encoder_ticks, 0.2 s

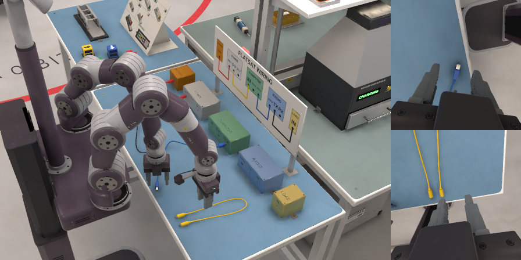R joints 19 8 28 117 0 27 -20, 344 -288 180, 1 0 -100, 3 -100 0, 32. L joints -48 32 27 113 -2 9 -62, 271 -47 67, 1 0 -100, -92 39 -1, 56. Torso joints 790. Base. Camera -120 -1123 1349, 34 66 -67, 90 -44 1
2264,2137,2365,3380,2045,2351,1817,32,1498,2408,2350,3328,2021,2151,1342,56,790,0,0,2048

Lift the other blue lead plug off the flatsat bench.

2265,2137,2365,3381,2046,2351,1816,32,1500,2418,2354,3324,2048,2141,1304,57,790,0,0,2048
